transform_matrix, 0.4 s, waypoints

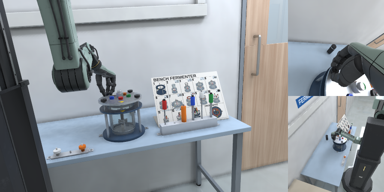R 167 515 219, 0 0 -100, 70 71 0, 17, tips 17 36 147, 32 71 149, 8 75 149, -13 52 67. Base. Camera 195 -532 439, 17 96 -24, 98 -19 -8
matrix: -0.711 0.703 -0.004 0.167 0.703 0.711 0.005 0.515 0.007 0.000 -1.000 0.219; gripper: 0.017; thumb: 0.017 0.036 0.147; index: 0.032 0.071 0.149; middle: 0.008 0.075 0.149; ring: -0.013 0.052 0.067
base: 0.000 0.000 0.000

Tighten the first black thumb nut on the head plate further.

matrix: -0.676 0.736 -0.004 0.168 0.736 0.676 0.005 0.514 0.006 0.001 -1.000 0.219; gripper: 0.002; thumb: 0.030 0.066 0.136; index: 0.028 0.057 0.144; middle: 0.007 0.058 0.142
